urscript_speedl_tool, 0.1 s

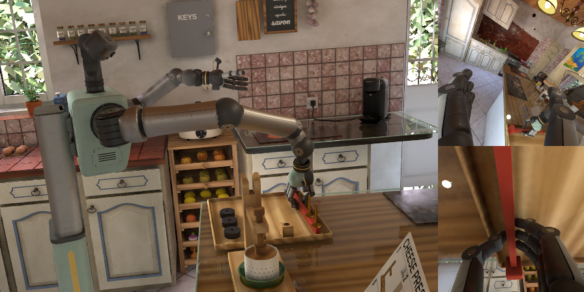R 255 646 1540, -3 97 24, -100 -1 -9, 8, tips 0 -13 144, 23 13 146, 0 13 146, -23 12 146. L 89 219 1933, 98 7 -16, -12 -44 -89, 126, tips 0 76 145, 23 -74 147, 0 -74 147, -23 -74 147. Base. Camera 675, -2 26 97, 100 7 0

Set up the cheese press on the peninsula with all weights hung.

speedl(in_tool([-0.024, -0.005, -0.091, 0.00, 0.00, 0.00]), a=5) # right
rq_move(255) # right
set_thumb([0.000, -0.030, 0.018]) # right
set_index([0.000, 0.000, 0.000]) # right
set_middle([0.000, 0.011, 0.005]) # right
set_ring([0.000, 0.016, 0.008]) # right
speedl(in_tool([-0.001, -0.003, 0.004, 0.00, 0.00, 0.00]), a=5) # left
rq_move(0) # left
set_thumb([0.000, 0.000, 0.000]) # left
set_index([0.000, 0.000, 0.000]) # left
set_middle([0.000, 0.000, 0.000]) # left
set_ring([0.000, 0.000, 0.000]) # left
set_base([0.000, 0.000, 0.00])
